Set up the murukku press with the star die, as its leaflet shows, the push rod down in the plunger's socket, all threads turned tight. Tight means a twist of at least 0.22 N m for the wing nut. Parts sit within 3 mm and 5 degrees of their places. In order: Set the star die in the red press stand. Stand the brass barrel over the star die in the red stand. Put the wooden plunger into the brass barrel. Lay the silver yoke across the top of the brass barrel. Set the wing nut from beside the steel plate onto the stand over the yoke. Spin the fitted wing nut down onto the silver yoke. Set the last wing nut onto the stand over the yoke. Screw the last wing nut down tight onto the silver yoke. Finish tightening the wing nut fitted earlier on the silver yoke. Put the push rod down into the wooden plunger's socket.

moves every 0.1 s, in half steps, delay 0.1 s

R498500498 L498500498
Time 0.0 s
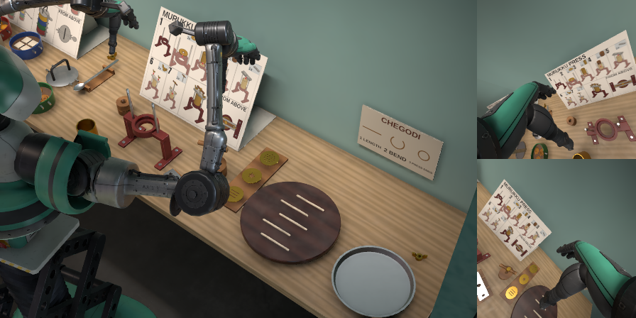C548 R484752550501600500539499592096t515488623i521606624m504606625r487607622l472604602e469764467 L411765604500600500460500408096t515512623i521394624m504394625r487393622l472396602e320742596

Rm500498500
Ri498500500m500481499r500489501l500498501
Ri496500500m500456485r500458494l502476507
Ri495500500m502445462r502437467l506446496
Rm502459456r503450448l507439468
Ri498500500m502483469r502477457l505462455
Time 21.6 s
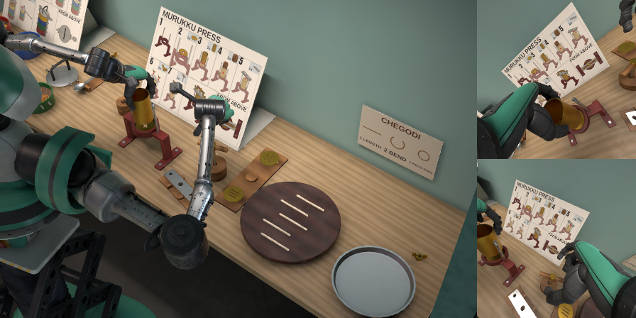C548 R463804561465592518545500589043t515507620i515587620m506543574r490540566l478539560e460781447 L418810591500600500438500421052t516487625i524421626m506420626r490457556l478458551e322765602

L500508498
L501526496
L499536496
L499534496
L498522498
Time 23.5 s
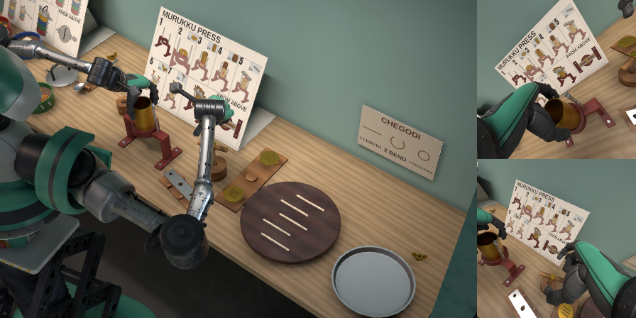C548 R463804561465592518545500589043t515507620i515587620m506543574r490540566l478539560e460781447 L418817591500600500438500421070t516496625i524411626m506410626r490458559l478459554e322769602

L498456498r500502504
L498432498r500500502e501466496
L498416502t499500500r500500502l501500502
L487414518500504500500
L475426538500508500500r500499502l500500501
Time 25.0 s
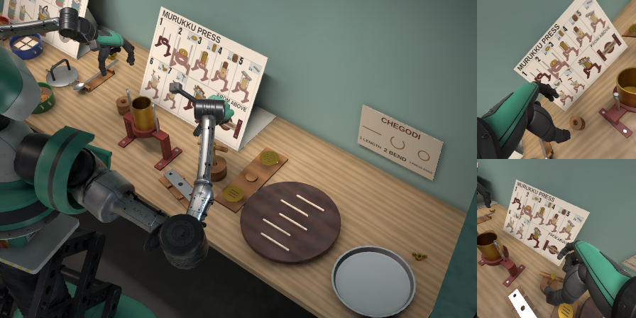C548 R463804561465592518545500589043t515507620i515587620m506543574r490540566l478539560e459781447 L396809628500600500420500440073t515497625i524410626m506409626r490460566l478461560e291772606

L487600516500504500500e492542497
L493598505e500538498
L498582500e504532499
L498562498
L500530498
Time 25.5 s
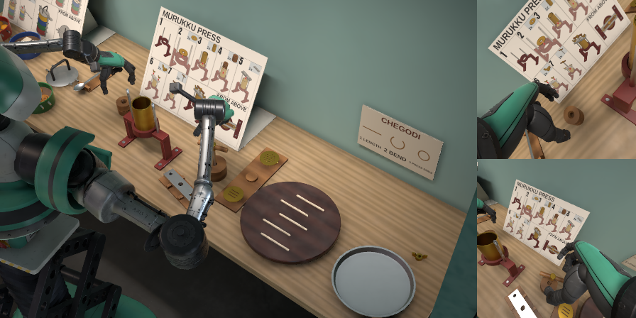C548 R463804561465592518545500589043t515507620i515587620m506543574r490540566l478539560e460781447 L393835633500600499418499443073t515497625i524410626m506409626r490460566l478461560e288783605

L498510498
L499500496
hold
hold
hold
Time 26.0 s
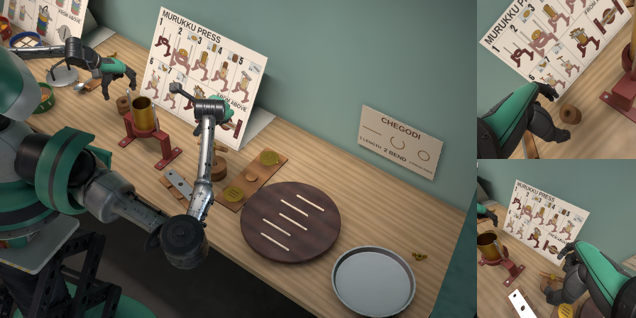C548 R463804561465592518545500589043t515507620i515587620m506543574r490540566l478539560e460781447 L393838633500600500418500443073t515497625i524410626m506409626r490460566l478461560e288783605

L503512496t500498500i500502500m500502500
L507524497t500494500i500503500m500504499r500500499l501500499
L507534495t500500499i500501500m500502500r500501500l501500500
L505534497t500498500i500501500m500502500r500501500
L501536496t500501500m500499500r500500501
L498532498r500499500
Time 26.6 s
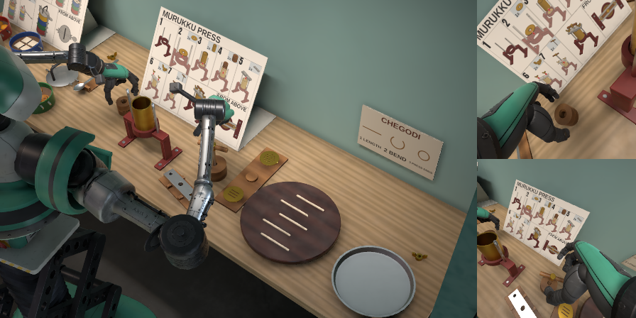C548 R463804561465592518545500589043t515507620i515587620m506543574r490540566l478539560e460781447 L394845633500600500418499443067t515494624i523412626m506412626r490460566l479461560e290787605

L498524498
L498518498
hold
L498504498
hold
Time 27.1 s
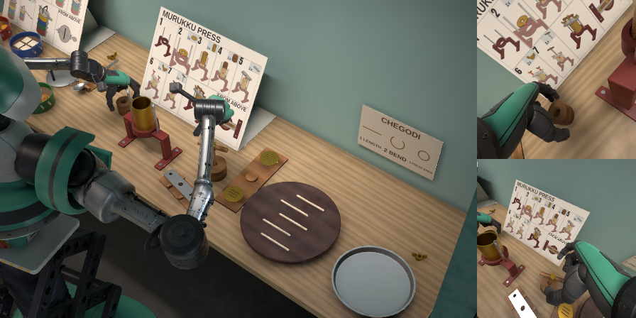C548 R463804561465592518545500589043t515507620i515587620m506543574r490540566l478539560e460781447 L394850633500600500418500443068t515495625i523412626m506411625r490460566l479461560e290789604

hold
Lt500496500i500505500m500506500
Lt500490500i500510500m500511500
Lt500489500i500511500m500512500
Lt500490500i500511500m500511500
Lt500492500i500505500m500505500
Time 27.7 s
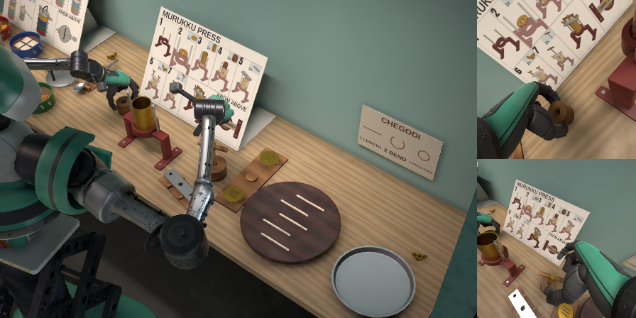C548 R463804561465592518545500589043t515507620i515587620m506543574r490540566l478539560e460781447 L394850633500600500418500443048t515485625i523423626m506422625r490460566l479461560e290789604

Lt500500499i500501500m500501500
Lt501492499i500503499m500503499r500500498l500500498
Lt501486498i499507499m500507498r500500497l500500497
Lt501483497i499508498m500508497r500500497
Lt501482496i499510498m500510497r500500497l501500497
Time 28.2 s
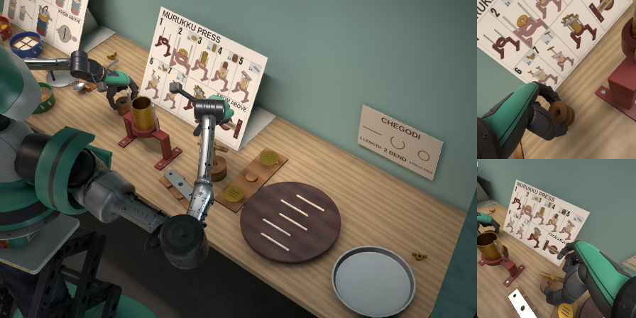C548 R463804561465592518545500589043t515507620i515587620m506543574r490540566l478539560e460781447 L394850633500600500418500443044t515483624i524425625m506424625r490460564l479461558e290789604

Lt501482497r500500497
Lr500500497l501499498
Lr500500497l500500498
hold
Lr500499497l500500498
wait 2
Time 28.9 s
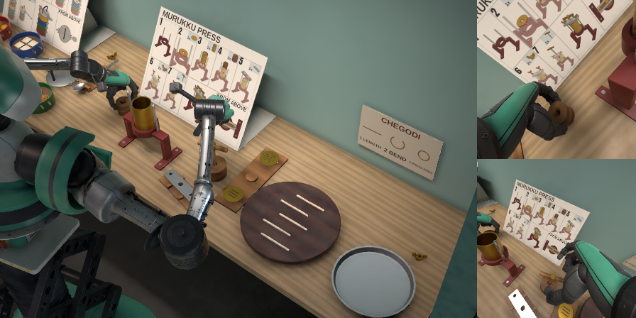C548 R463804561465592518545500589043t515507620i515587620m506543574r490540566l478539560e460781447 L394850633500600500418500443043t515483624i524426625m506425625r490460559l479461553e290789604

Lr499499499l500499499
L498488498
L498466498
L500438498r500499499l500499499e501470504
L500412498e501460506
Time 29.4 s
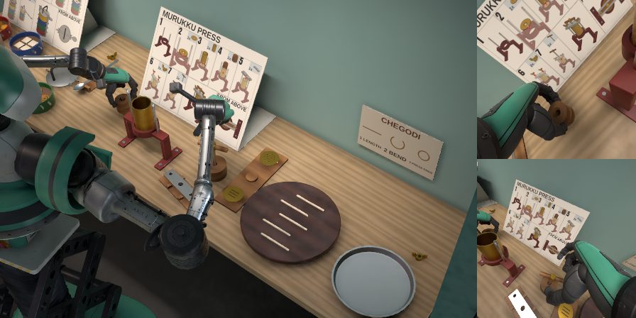C548 R463804561465592518545500589043t515507620i515587620m506543574r490540566l478539560e460781447 L394845633500600500418500443043t515483624i524426625m506425625r490458557l478459552e289788604

L500394498e503456507
L499386496500500500500e505458505
L503382492e510454504
L507382485500496500500e517452505
L516390468500494500500e528454505
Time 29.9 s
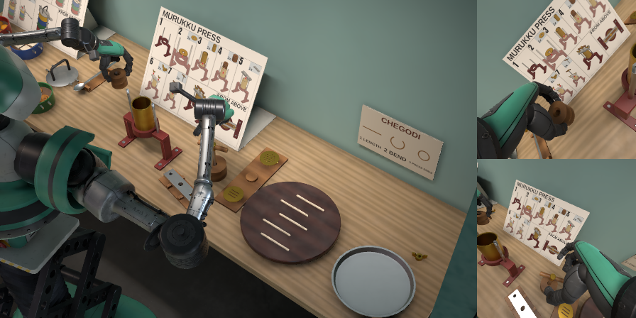C548 R463804561465592518545500589043t515507620i515587620m506543574r490540566l478539560e460781447 L395818632500600500418500443043t515483624i524426625m506425625r490458556l478458551e289776605

L525396451500492500500e536456502
L535406437500488500500e549454500
L542422422500484500500e559456498
L545438412500482500500e566460495
L548444407500482500500e577458489
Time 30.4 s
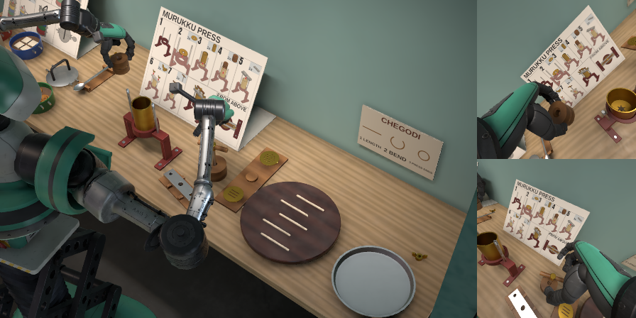C548 R463804561465592518545500589043t515507620i515587620m506543574r490540566l478539560e460781447 L403794617500600500424500434043t515483624i524426625m506425625r490458556l478458551e298764606

L551452405500482500500e580458483
L553458402500482500500
L546492410500482500500
L536540429500486500500
L522572455500492500500
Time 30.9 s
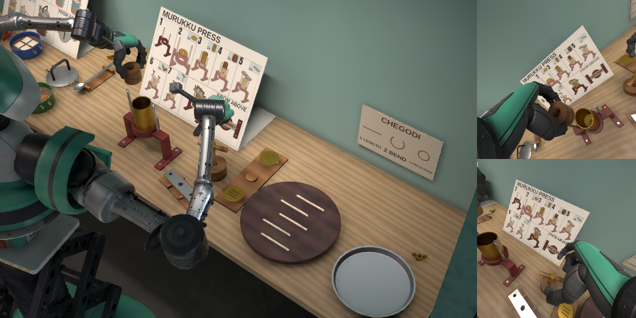C548 R464804561465592518545500589043t515507620i515587620m506543574r490540566l478539560e460781447 L416789593500600500437500422043t515483624i524426625m506425625r490458556l478458551e319755601

L508574479
L499552494
L498524500500500500500
hold
hold
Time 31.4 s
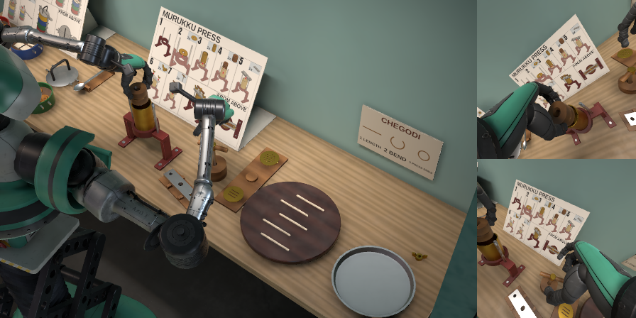C548 R463804561465592518545500589043t515507620i515587620m506543574r490540566l478539560e460781447 L418800591500600500438500422043t515483624i524426625m506425625r490458556l478458551e321760601

hold
L500512502498500500500e498504502
L499526504496500499500e495508503
L500532502e497516504
L498530498
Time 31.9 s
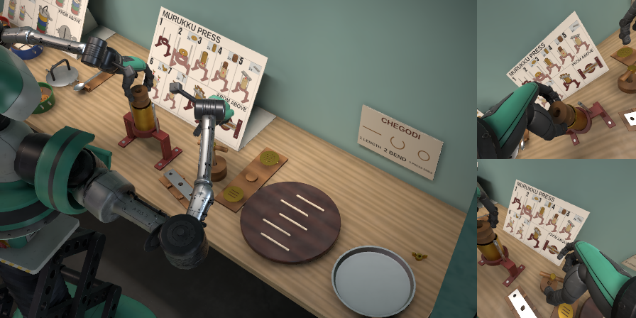C548 R463804561465592518545500589043t515507620i515587620m506543574r490540566l478539560e460781447 L418803591500600498438499422043t515483624i524426625m506425625r490458556l478458551e321760602

L498528498
L498526498
L498516498
hold
hold
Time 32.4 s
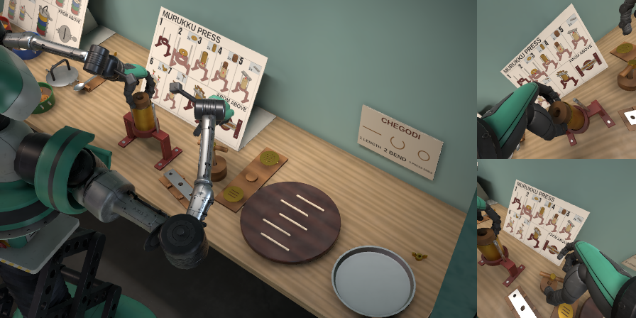C548 R463804561465592518545500589043t515507620i515587620m506543574r490540566l478539560e460781447 L418809591500600498438499422043t515483624i524426625m506425625r490458556l478458551e321763602

hold
Lt501491499i499505499m500505499
Lt500501500i500501500m500501500
Li500499500m500499500
Lt500501500i500498500m500498500
Lt500501500i500497500m500498500
Lt500502500i500497500m500497500
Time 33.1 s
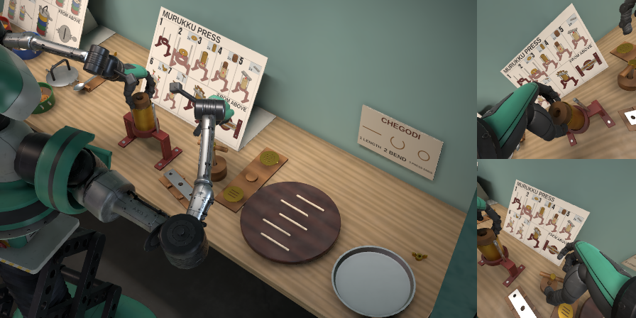C548 R463804561465592518545500589043t515507620i515587620m506543574r490540566l478539560e460781447 L418809591500600498438499422047t515485624i524424625m506423625r490458556l478458551e321763602

Lt500507500i500492500m500492500r500500503l500501501
Lt500506500r500501504l501502505
Lr500503504l500501504
Li500498500r500501505l500501503
Lr500501505l500500502
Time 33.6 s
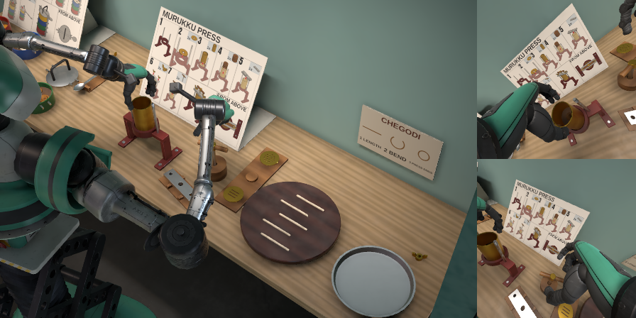C548 R463804561465592518545500589043t515507620i515587620m506543574r490540566l478539560e460781447 L418809591500600498438499422061t515492625i524416625m506415625r490460561l478460555e321763602

hold
Ll501500502
Lr500500502
Ll500500502
Ll500500502
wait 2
